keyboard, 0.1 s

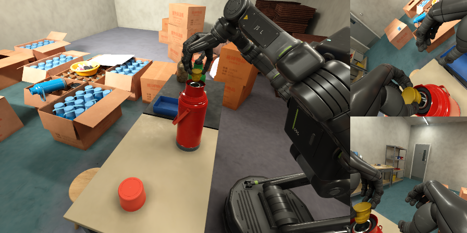R 83 232 710, -42 71 -56, -88 -47 5, 40, tips 14 19 125, 21 74 125, 4 74 126, -12 75 121, -27 77 109. L 92 248 604, 0 100 -1, 94 0 -35, 32, tips 16 -22 124, 21 -68 125, 4 -71 125, -12 -64 122, -27 -66 109. Camera 634, 2 62 79, 100 -4 0

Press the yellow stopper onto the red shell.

R> x1 L> x15
